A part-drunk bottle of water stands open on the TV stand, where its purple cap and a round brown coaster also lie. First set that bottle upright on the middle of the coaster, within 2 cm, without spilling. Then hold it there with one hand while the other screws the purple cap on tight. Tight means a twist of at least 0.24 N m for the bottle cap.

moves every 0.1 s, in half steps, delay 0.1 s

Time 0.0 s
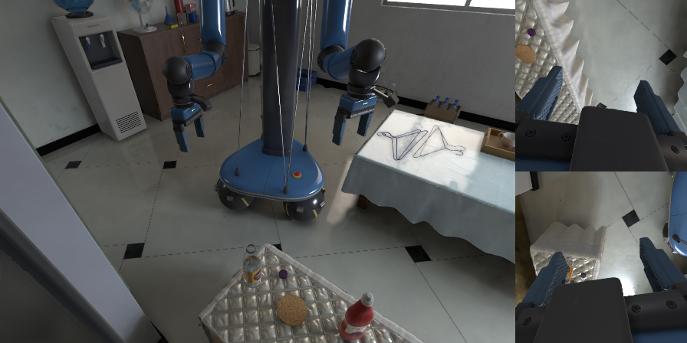C539 R441625435504600491532507594094e453577518 L564612418499600494585504552094e562578498

hold
R503494495498496499500 L497498496497498501500
R509486489494488499500 L495494493495494502500
R515472477488476498500 L489486482492490502500
R524456465479462497500 L482478471485484503500
R533442454470450500500 L472468459478476506500
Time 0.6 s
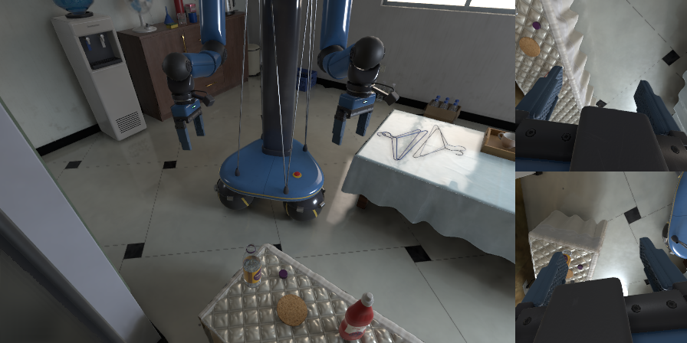C539 R445619430508598483515516598094e454577517 L561609414498599486581510558094e562578498

R536436447468446500485 L465460448474470510460
R537432445466444504500 L460452441472464514460
R538430444462444506500 L457448437470462517472
R538430444461446508500 L455446436473462519500
R537430445461448513500 L455444436476462523500
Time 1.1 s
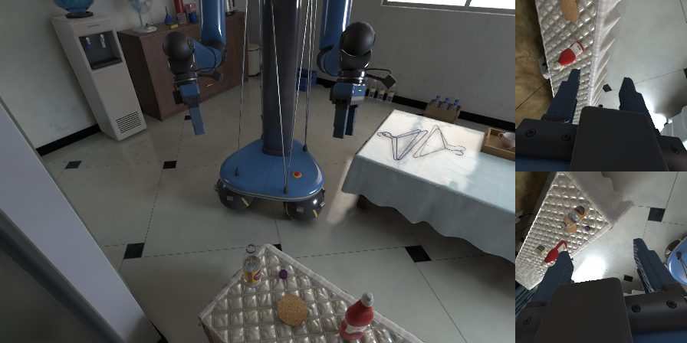C539 R455600415519589458464546581079e454576513 L551597399494592460555536576052e560577494

R536430447460450514500 L455442436482462524500
R537428445456450517500 L455442438490462526500
R537428445457452520500 L454440442499464527500
R536430447456456521500 L454440447508466530500
R537428445454458525500 L457440451515466534500
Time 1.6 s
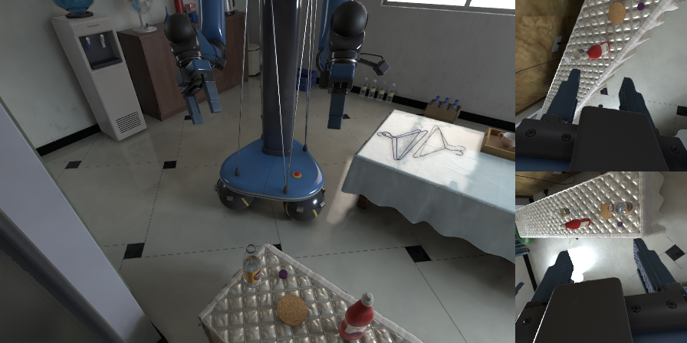C539 R465581400529572437427560534079e454575508 L538580382488587452515549586052e556572477

R538428448452460528500 L456440455520468534500
R538428448451462530500 L458442460524472534500
R535428449451466530500 L459444463526474535500
R535426449450470532500 L463444463527474533500
R535426449449472533500 L464446466530474533500
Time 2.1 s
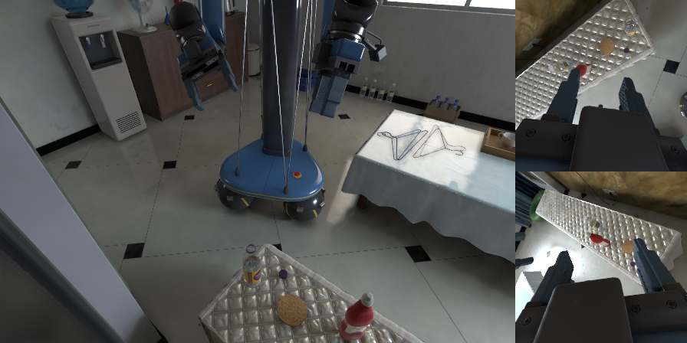C539 R475561385537548420409538481079e456572501 L526565371471590467477527593052e553559454

R535430451451476534500 L468452471529478530500
R532434456455480532500 L472458475526482524500
R524448465465486526500 L479468484518488517500
R516466479476492519500 L487480490510492510500
R509482491488496509500 L493490496506496506500
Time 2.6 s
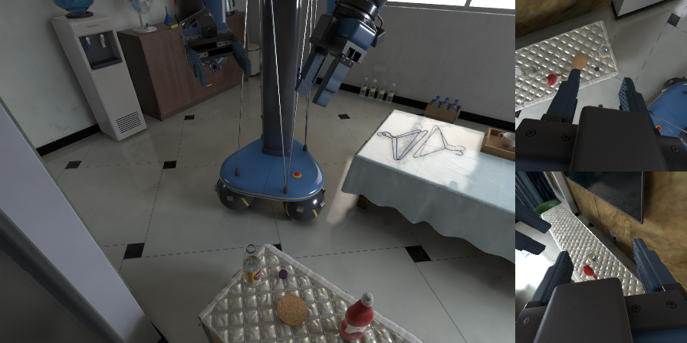C539 R483546374540528413409502459079e458569495 L520555365457588480460501591052e553548443

R504492497
R500498500498500499500
hold
R499500502500500500500
R500502500 L500502500
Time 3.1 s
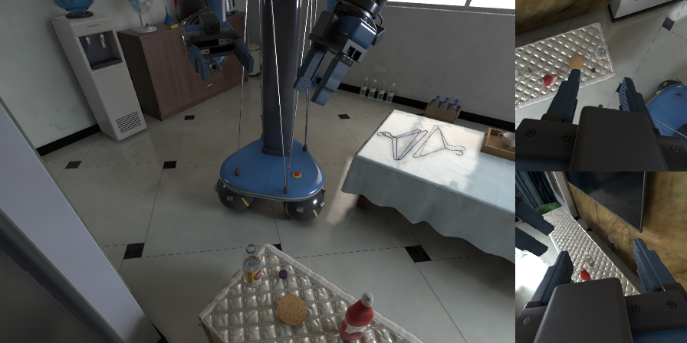C539 R483545374541527413409500458079e458569495 L519555365456588481459500591052e553547442

R500506500e500506500 L500506500e500506500
R500512500e500514500 L500512500e500514500
R500518500e500522500 L500518500e500522500
R500524500e500526500 L500524500e500526500
R500532500e500532500 L500532500e500532500
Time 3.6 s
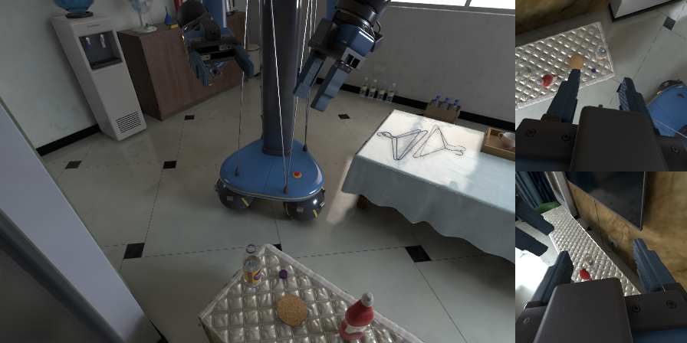C539 R483549374541527413409500458079e458573495 L519559365456588481459500591052e553551442

R499538502e500538500 L500538500e500538500
R499542502e499542502 L500542500e500542500
R500548500e501542503 L500548500e501546503
R500550500e500542504 L500550500e500546504
R500544500e499542502 L502544501e501542503
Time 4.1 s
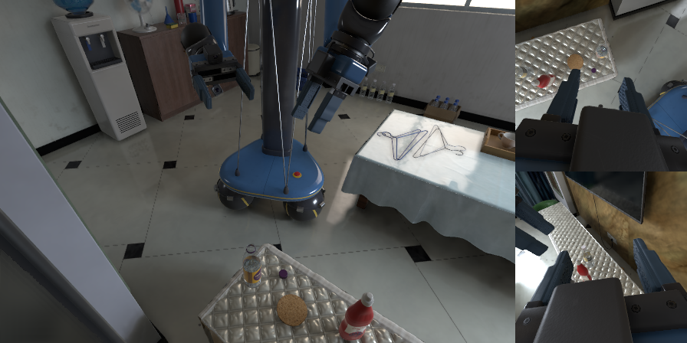C539 R483562374541527413409500458079e458585496 L519572365456588481459500591052e553563443

R500538500e501540498 L502538501e500540500
R500538500e500540500 L499538502e500542500
R500540500e500540500 L499540502e500542500
R500542500e500540500 L500542500e500542500
R499538502e500540500 L500538500e500540500
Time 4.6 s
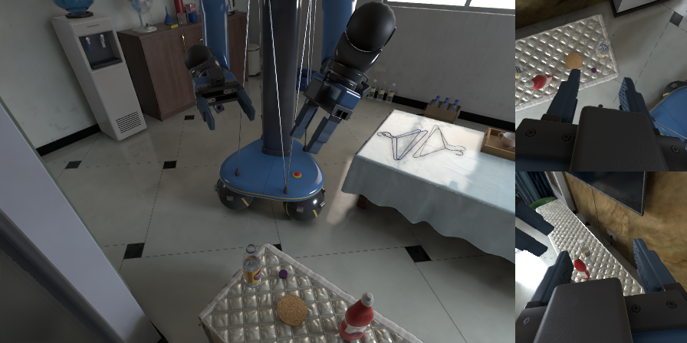C539 R483573374541527413409500458079e458596495 L519583365456588481459500591052e553574443

R499538502e500540500 L500538500e500540500
R500538500e500540500 L500538500e500540500
R500538500e501540498 L500538500e500540500
R502540501e500542500 L500540500e500542500
R500540500e500542500 L500540500e500542500
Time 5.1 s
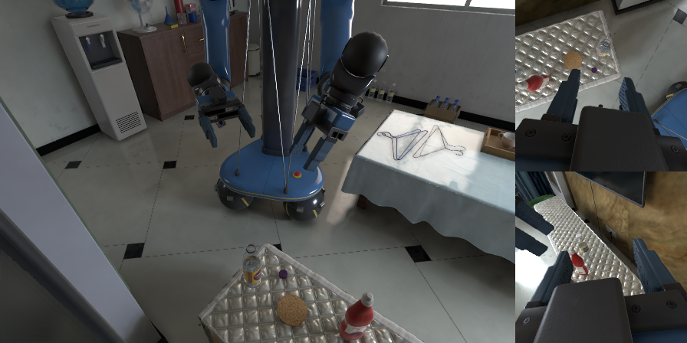C539 R483584374541527413409500458079e458607495 L519594365456588481459500591052e553585443

R500542500e500542500 L500542500e500542500
R500540500e500542500 L500540500e500542500
R500542500e500542500 L499542502e499544502
R500540500e500542500 L500540500e500542500
R499540502e500542500 L502540501e500542500
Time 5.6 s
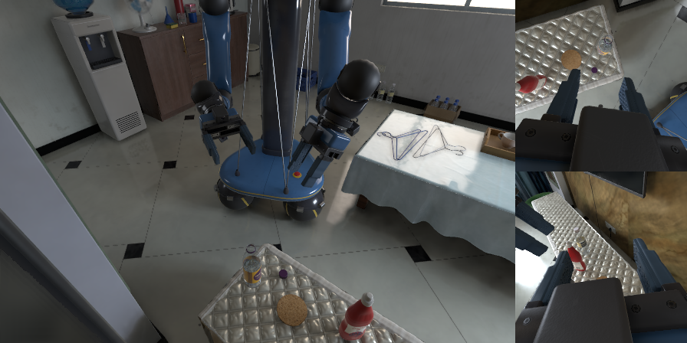C539 R483596374541527413409500458079e458619495 L519606365456588481459500591052e553597443

R499542502e500542500 L502542501e500542500
R500542500e500542500 L500542500e500542500
R500542500e500542500 L500542500e500542500
R502540501e500542500 L500540500e500542500
R502542501e500542500 L499542502e500542500
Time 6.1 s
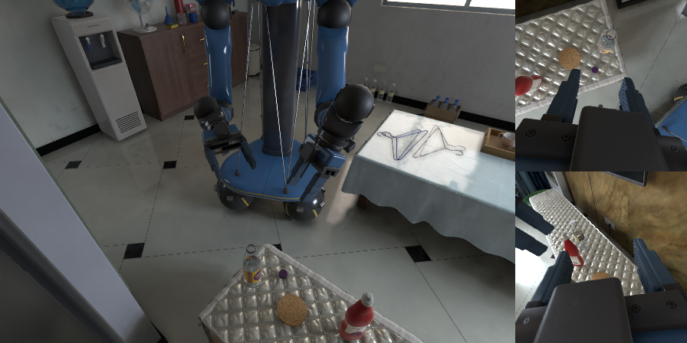C539 R483608374541527413409500458079e458630495 L519617365456588481459500591052e553609443

R500538500e500540500 L500538500e500540500
R500540500e500540500 L500540500e500540500
R500538500e500540500 L500538500e500540500
R500540500e500540500 L500538500e500540500
R499538502e500540500 L500538500e500540500
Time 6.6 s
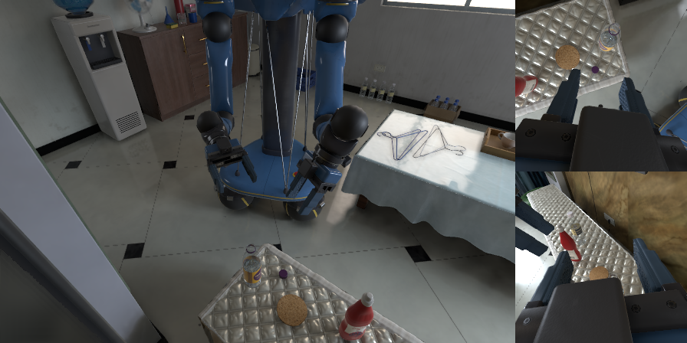C539 R483619374541527413409500458079e458641495 L519628365456588481459500591052e553620443

R499540502e500540500 L500540500e500542500
R500540500e500540500 L499542502e499542502
R500538500e500540500 L499540502e500540500
R500538500e500540500 L500538500e500540500
R500540500e500540500 L500538500e500540500
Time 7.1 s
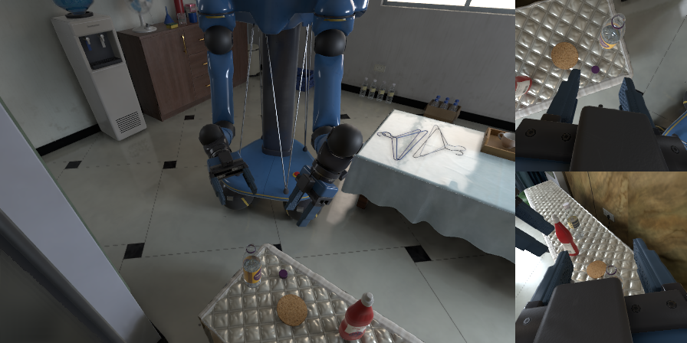C539 R483630374541527413409500458079e458652495 L519639365456588481459500591052e553631443

R500540500e500540500 L502540501e500542500
R500540500e500540500 L502540501e500542500
R500538500e500540500 L500538500e500540500
R500536500e501540498 L500536500e498538499
R500532500e500538496 L500530500e499536497
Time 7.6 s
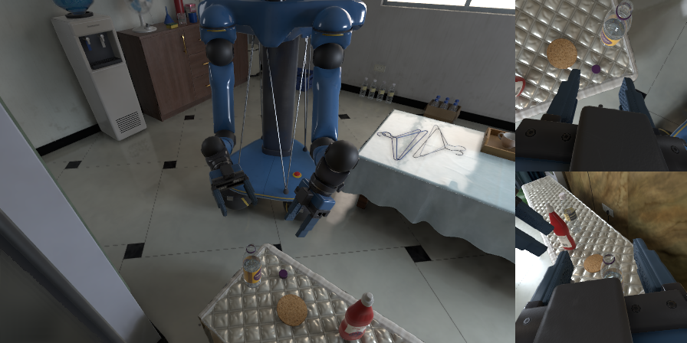C539 R483641374541527413409500458079e458664495 L519650365456588481459500591052e553642443

R500524500e500534496 L500524500e500532496
R499516502e499524497 L500518500e499522497
R499510502e500512500 L500510500e500512500
hold
R502504501
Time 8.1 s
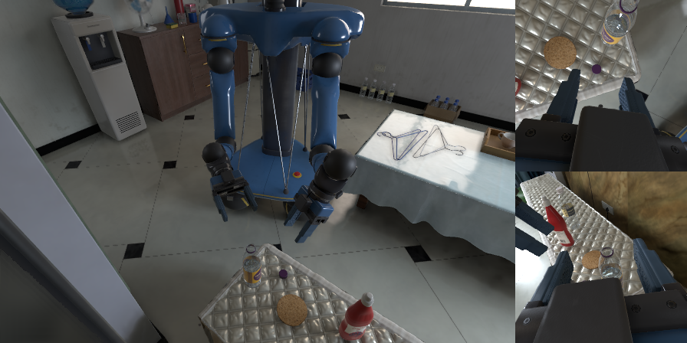C539 R483645374541527413409500458079e458669495 L519654365456588481459500591052e553647442

hold
hold
hold
L500502500
R500506500e500506500 L500508500e499508502
R500518500e500518500 L500518500e500520500
